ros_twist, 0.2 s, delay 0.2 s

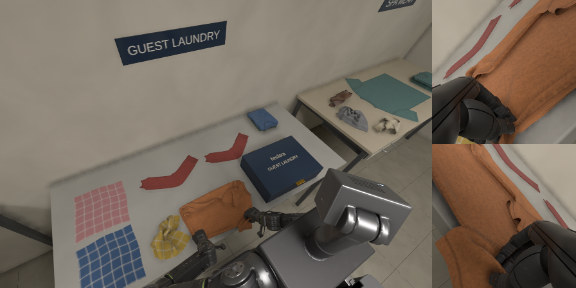R 299 -72 15, 5 1 -100, 96 26 5, 9, tips 13 27 105, 17 52 105, 3 47 105, -11 49 102, -24 50 92. L 330 199 15, 5 0 -100, -99 9 -5, 0, tips 12 -37 104, 18 -44 106, 3 -41 105, -11 -38 102, -23 -40 91. Base. Camera 86 314 1116, 54 -34 -77, -49 -87 5

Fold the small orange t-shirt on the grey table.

right_twist: {linear: {x: 0.000, y: 0.000, z: 0.000}, angular: {x: 0.00, y: 0.00, z: 0.00}}
right_gripper: {position: 0.000}
right_thumb: {thumb_x: 0.000, thumb_y: 0.016, thumb_z: 0.001}
right_index: {index_x: 0.000, index_y: -0.015, index_z: 0.001}
right_middle: {middle_x: 0.000, middle_y: -0.014, middle_z: 0.001}
right_ring: {ring_x: 0.000, ring_y: -0.015, ring_z: 0.000}
right_little: {little_x: 0.004, little_y: -0.018, little_z: 0.000}
left_twist: {linear: {x: 0.000, y: 0.000, z: 0.000}, angular: {x: 0.00, y: 0.00, z: 0.00}}
left_gripper: {position: 0.000}
left_thumb: {thumb_x: 0.000, thumb_y: 0.000, thumb_z: 0.000}
left_index: {index_x: 0.000, index_y: 0.000, index_z: 0.000}
left_middle: {middle_x: 0.000, middle_y: 0.000, middle_z: 0.000}
left_ring: {ring_x: 0.000, ring_y: 0.000, ring_z: 0.000}
left_little: {little_x: 0.000, little_y: 0.000, little_z: 0.000}
cmd_vel: {linear: {x: 0.000, y: 0.000}, angular: {z: 0.00}}
